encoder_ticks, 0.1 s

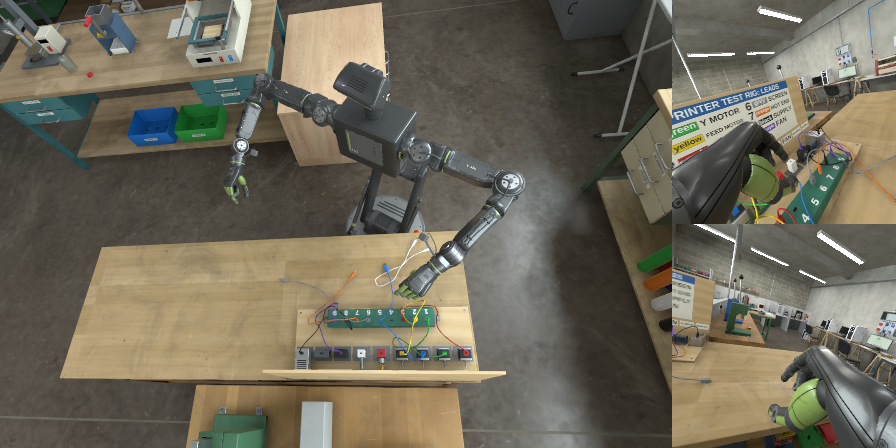R joints 34 95 -47 107 140 -11 -27, 496 -385 226, 41 45 -79, 89 0 47, 22, tips 15 21 124, 15 72 126, 6 43 74, -10 40 66, -21 39 59. L joints 52 94 -63 109 123 -11 -11, 498 380 233, 43 -45 -79, -88 0 -47, 13, tips 15 -27 124, 15 -67 125, 6 -44 74, -10 -40 66, -21 -39 60. Torso joints 469. Base. Camera 811 542 1492, -29 -35 -89, -55 82 -15
2436,3127,1511,3268,3638,1925,1742,22,15,21,124,15,72,126,6,43,74,-10,40,66,-21,39,59,2645,3116,1331,3283,3449,1917,1919,13,15,-27,124,15,-67,125,6,-44,74,-10,-40,66,-21,-39,60,469,0,0,2048

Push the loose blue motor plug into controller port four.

2436,3127,1511,3268,3637,1925,1742,22,15,20,124,15,73,125,6,43,74,-10,40,66,-21,39,59,2645,3117,1331,3283,3448,1917,1919,13,15,-27,125,14,-67,125,6,-44,73,-10,-40,66,-21,-39,60,469,1,-5,2094
